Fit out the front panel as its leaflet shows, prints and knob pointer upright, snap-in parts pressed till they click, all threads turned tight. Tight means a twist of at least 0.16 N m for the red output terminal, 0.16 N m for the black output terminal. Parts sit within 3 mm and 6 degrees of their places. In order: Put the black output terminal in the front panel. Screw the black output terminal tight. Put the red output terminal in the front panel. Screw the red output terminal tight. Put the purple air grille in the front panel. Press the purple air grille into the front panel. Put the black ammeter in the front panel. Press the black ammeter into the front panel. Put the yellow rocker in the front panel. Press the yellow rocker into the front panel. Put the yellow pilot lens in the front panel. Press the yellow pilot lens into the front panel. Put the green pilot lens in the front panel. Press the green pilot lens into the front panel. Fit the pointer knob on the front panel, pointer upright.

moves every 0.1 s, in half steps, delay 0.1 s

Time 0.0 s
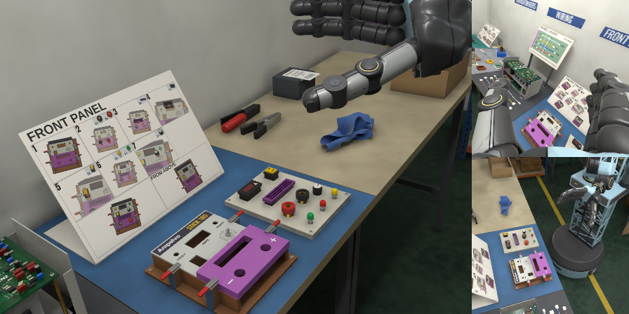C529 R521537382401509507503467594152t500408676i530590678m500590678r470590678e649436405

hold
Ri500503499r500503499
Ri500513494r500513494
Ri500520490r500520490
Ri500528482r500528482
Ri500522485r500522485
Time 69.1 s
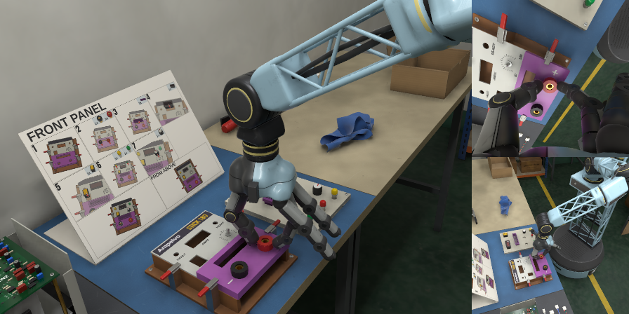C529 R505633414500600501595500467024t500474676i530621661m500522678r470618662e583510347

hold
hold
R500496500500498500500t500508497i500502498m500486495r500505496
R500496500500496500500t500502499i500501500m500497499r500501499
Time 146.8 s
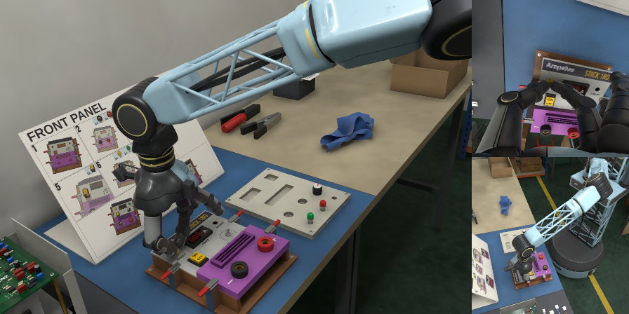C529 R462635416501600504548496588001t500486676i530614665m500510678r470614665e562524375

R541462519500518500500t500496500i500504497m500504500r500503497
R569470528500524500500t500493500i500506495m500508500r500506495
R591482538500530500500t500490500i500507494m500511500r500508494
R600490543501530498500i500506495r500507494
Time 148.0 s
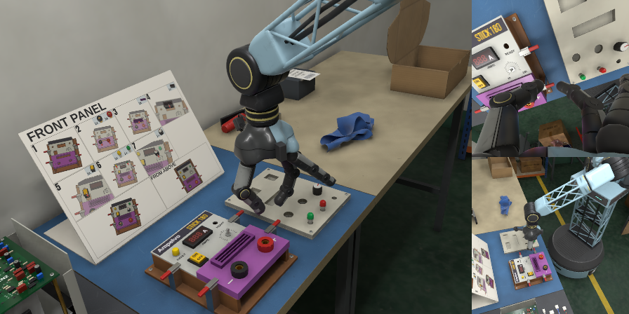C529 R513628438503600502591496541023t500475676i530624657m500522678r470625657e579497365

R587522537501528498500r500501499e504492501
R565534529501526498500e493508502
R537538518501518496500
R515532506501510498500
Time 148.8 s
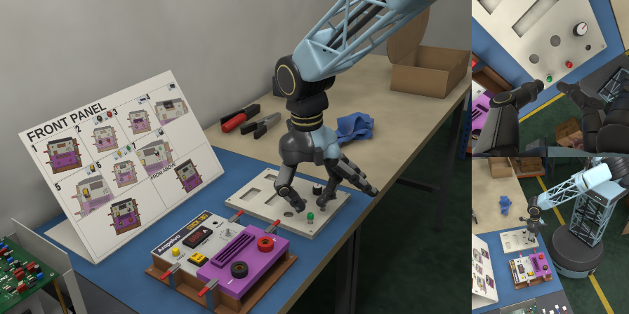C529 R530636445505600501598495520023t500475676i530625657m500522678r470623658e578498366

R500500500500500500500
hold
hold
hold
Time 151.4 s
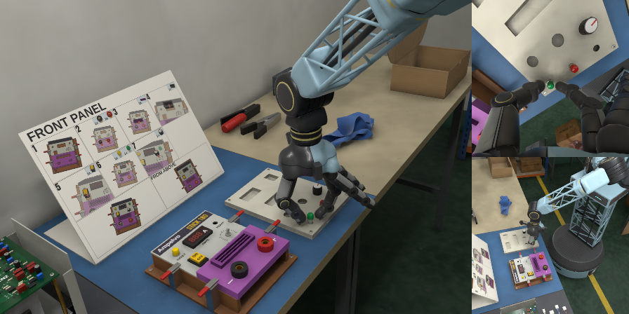C529 R530644444505600502598495520017t500479676i530625657m500519678r470623658e575502367

Rt500504500m500496500
Rt500504500m500496500
Rt500501500m500499500
Rt500503499i500498502m500494498r500500499
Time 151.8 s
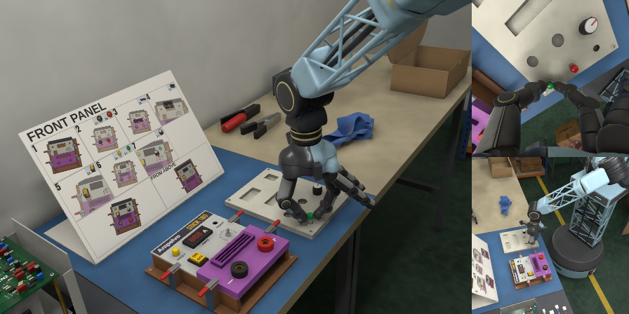C529 R530644444505600502598495520011t500482676i530625657m500516678r470623658e575502367

Rt500506497i500494505m500488495r500496503
Rt500508497i500493506m500486494r500492506
Ri500492506r500492506
R500494500t500509497i500492506m500486495r500495504
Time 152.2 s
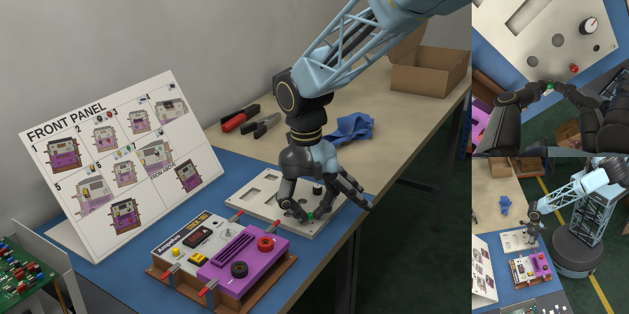C529 R530644444505600502598495520009t500482675i530620661m500515677r470616665e575502367

R500486500i500492506r500498501
R500472500i500492505
R498458501i500492505r500500499e515482489
R482448499i500492505r500502499
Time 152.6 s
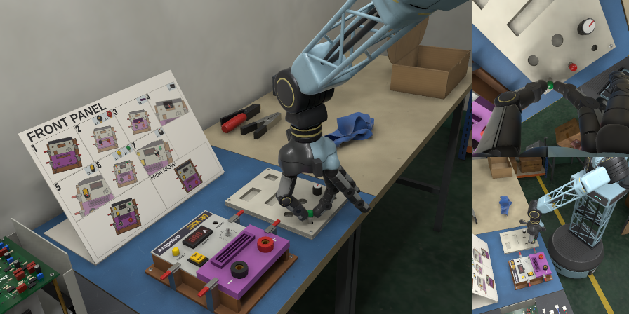C529 R530640444505600502598495520008t500483675i530610668m500515678r470605672e577499366

R454444494i500492505m500486494
R426454491i500492505
R406474490i500492504
R395492489e469546508
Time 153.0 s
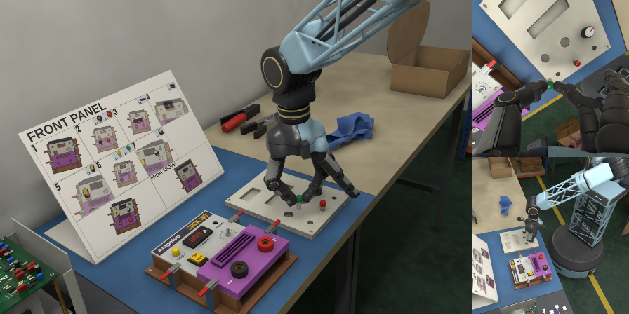C529 R520630443505600502598495520008t500483675i530601674m500515678r470607671e577500366

R391500488e464556511
R391500488i500497501
R391500488
R400502488
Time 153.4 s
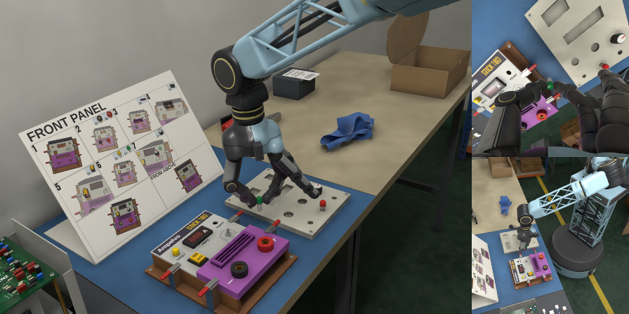C529 R498629441506600502598494520008t500483675i530595676m500514678r470607671e570511369

R412506489499500502500
R434508493
R457510497
R480508499e493516504
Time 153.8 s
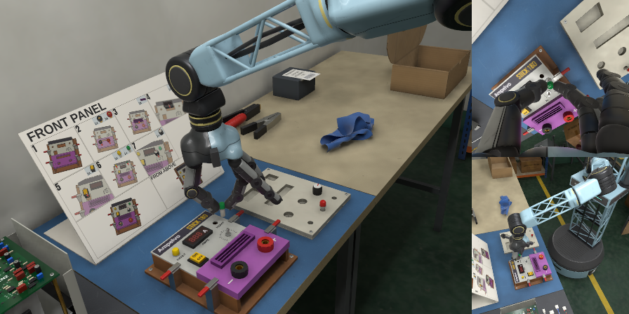C529 R483630439506600503598493520008t500483675i530594676m500514678r470607671e565517374

R490506499
hold
hold
hold
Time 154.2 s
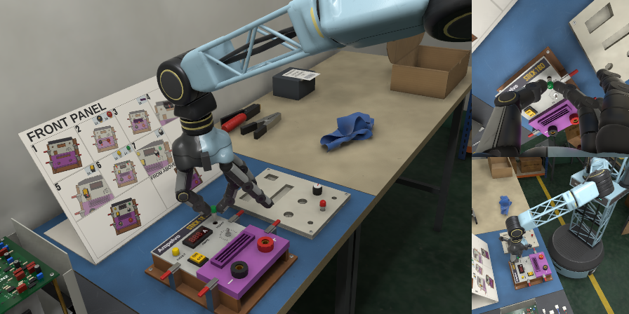C529 R480631439505600502598494520008t500483675i530594676m500514678r470607671e564520375

hold
hold
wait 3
R500502500
R501506498
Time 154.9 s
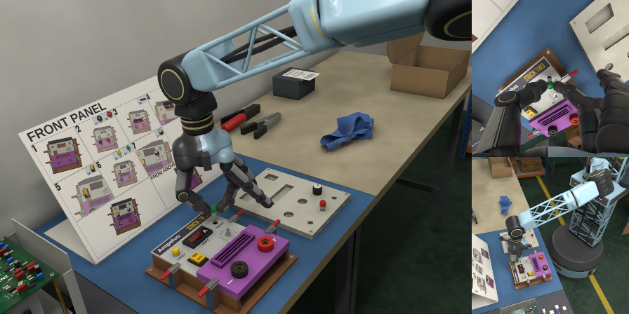C529 R480631439505600502598495520008t500483675i530594676m500514678r470607671e564520375

R501510498
R501512498
R500512500
R502512501
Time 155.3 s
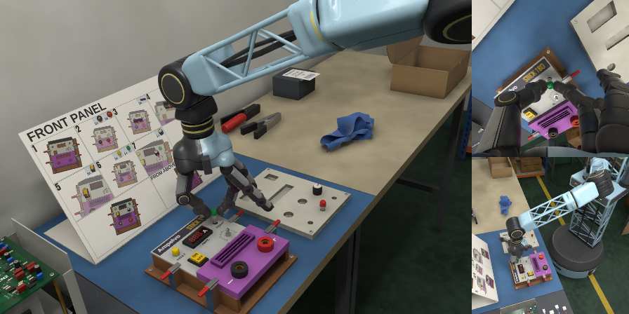C529 R480634439505600502598495520008t500483675i530594676m500514678r470607671e563521375

R502510501
R500510500
R500508500
R500506500
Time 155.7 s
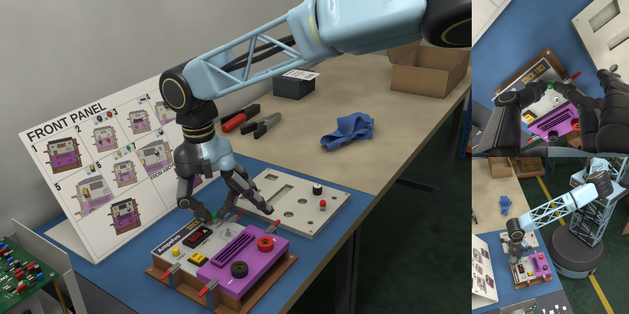C529 R480636439505600502598495520008t500483675i530594676m500514678r470607671e563522375

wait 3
Rt500504498m500493497
R500498500t500501500m500499500r500501500
Rt500499500m500501500
Rt500499500
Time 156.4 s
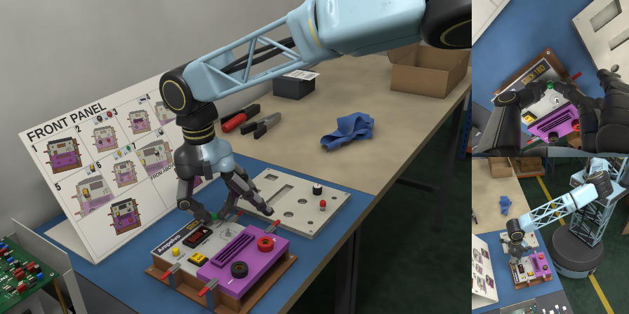C529 R480636439505600502598495520009t500482676i530594676m500515678r470607671e563522375

Rt500499500m500500499r500501500
R502498501t500499500m500501500
R502494501t500495500m500504500
R500490500m500505500r500499501
